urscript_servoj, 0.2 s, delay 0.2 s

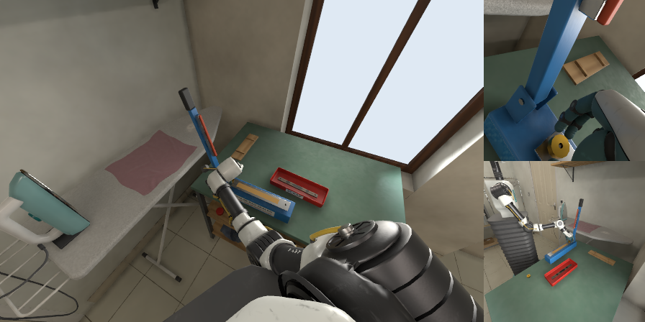R joints 19 1 75 -23 -65 41, 542 -294 96, -1 0 -100, 81 -59 -1, 31, tips 15 23 125, 24 70 126, 7 70 125, -10 42 58, -21 40 53. Torso joints 449. Base. Head -33 46. Camera 59 -46 793, 58 -37 -72, -54 -84 0
servoj([0.3353, 0.0105, 1.3010, -0.3942, -1.1273, 0.7087])
rq_move(172)
set_thumb([0.015, 0.023, 0.125])
set_index([0.024, 0.070, 0.126])
set_middle([0.007, 0.070, 0.125])
set_ring([-0.010, 0.042, 0.058])
set_little([-0.021, 0.040, 0.053])
set_torso([0.449])
set_base([0.000, 0.000, 0.0000])
set_head([-0.5691, 0.8075])

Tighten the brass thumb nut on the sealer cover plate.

servoj([0.3187, 0.2103, 1.4094, 0.3573, -1.1066, -0.2636])
rq_move(170)
set_thumb([0.016, 0.023, 0.125])
set_index([0.024, 0.071, 0.126])
set_middle([0.007, 0.071, 0.125])
set_ring([-0.010, 0.041, 0.064])
set_little([-0.021, 0.039, 0.056])
set_base([0.000, 0.000, -0.0002])
